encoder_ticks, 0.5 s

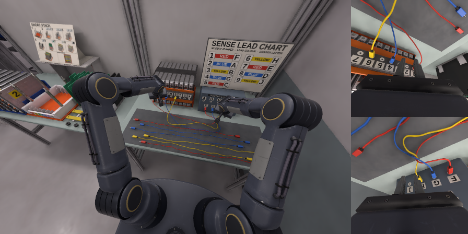R joints -12 48 -8 84 -53 33 68, 642 -201 97, 45 -19 -87, 39 92 1, 22. L joints 2 39 6 82 -54 43 57, 643 260 165, 45 19 -87, -40 92 0, 22. Torso joints 531. Base. Camera 50 16 717, 63 13 -77, 20 -98 0
1917,2594,1952,3009,1445,2420,2816,22,2066,2494,2118,2981,1432,2536,2695,22,531,0,0,2048

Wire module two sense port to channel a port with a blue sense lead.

1877,2562,1854,3073,1458,2474,3037,22,1999,2456,2015,3049,1413,2597,2969,22,531,0,0,2048
